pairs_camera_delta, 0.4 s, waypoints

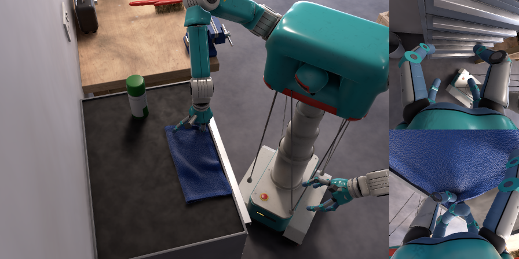R 21 -5 1447, -1 61 79, -25 -77 59, 6, tips 0 -3 119, 97 0 107, 0 16 120, 18 0 80. L 384 217 1279, -73 29 62, -55 -79 -28, 91, tips 0 52 123, 52 0 123, 0 -52 123, -52 0 123. Camera 2109, 0 -62 -79

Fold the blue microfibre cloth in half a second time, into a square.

R: position x=-1 y=+1 z=-2 grip=-6 thumb thumb_x=+0 thumb_y=+0 thumb_z=+0 index index_x=+1 index_y=+0 index_z=-2 middle middle_x=+0 middle_y=-10 middle_z=-3 ring ring_x=+0 ring_y=+0 ring_z=+0 | L: position x=+0 y=+0 z=+0 grip=+1 index index_x=+0 index_y=+0 index_z=+0 middle middle_x=+0 middle_y=+1 middle_z=+0 ring ring_x=+0 ring_y=+0 ring_z=+0
